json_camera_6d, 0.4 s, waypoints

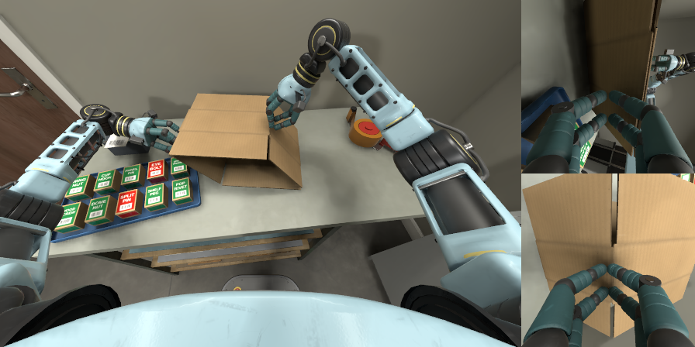R 41 -156 515, -43 49 75, -90 -29 -33, 0, tips 18 -9 131, 19 7 130, -19 8 131, -19 -7 131. L -249 -104 546, 95 22 21, 29 -53 -80, 2, tips 19 8 130, 19 -9 130, -19 -9 130, -19 8 130. Base. Head 0 55. Camera 489, 0 -57 -82
{"right": {"position": [0.041, -0.156, 0.515], "rotation": [-0.054, 0.821, -0.568, -0.900, -0.287, -0.329], "gripper": 0.000, "thumb": [0.018, -0.009, 0.131], "index": [0.019, 0.007, 0.130], "middle": [-0.019, 0.008, 0.131], "ring": [-0.019, -0.007, 0.131]}, "left": {"position": [-0.249, -0.104, 0.546], "rotation": [0.062, -0.821, 0.567, 0.294, -0.528, -0.797], "gripper": 0.002, "thumb": [0.019, 0.008, 0.130], "index": [0.019, -0.009, 0.130], "middle": [-0.019, -0.009, 0.130], "ring": [-0.019, 0.008, 0.130]}, "base": [0.000, 0.000, 0.000], "head": [0.001, 0.960]}

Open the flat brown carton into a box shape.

{"right": {"position": [0.081, -0.166, 0.496], "rotation": [-0.053, 0.819, -0.572, -0.508, -0.515, -0.690], "gripper": 0.014, "thumb": [0.018, -0.015, 0.131], "index": [0.019, 0.015, 0.131], "middle": [-0.019, 0.015, 0.131], "ring": [-0.019, -0.015, 0.131]}, "left": {"position": [-0.216, -0.116, 0.550], "rotation": [0.053, -0.823, 0.566, 0.250, -0.538, -0.805], "gripper": 0.017, "thumb": [0.019, 0.018, 0.132], "index": [0.019, -0.016, 0.131], "middle": [-0.019, -0.016, 0.131], "ring": [-0.019, 0.016, 0.131]}, "base": [0.000, 0.000, 0.000], "head": [0.001, 0.960]}
